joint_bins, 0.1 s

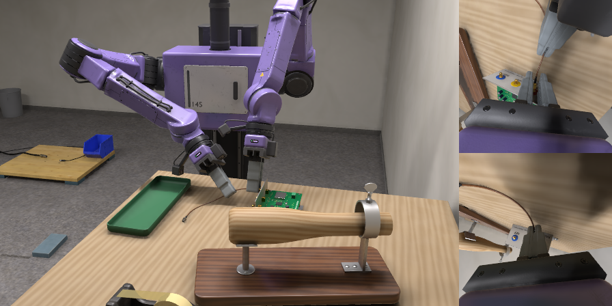R joints 111 20 58 114 34 31 -148, 478 99 30, 43 63 -64, -88 16 -44, 2. L joints 160 0 14 126 -32 -14 133, 483 161 47, 41 -4 -91, -91 9 -41, 15. Torso joints 621. Camera 1478 274 511, -92 -16 -35, -17 99 -1

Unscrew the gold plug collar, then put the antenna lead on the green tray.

128 128 128 128 128 128 128 7 118 142 135 113 141 93 126 40 128
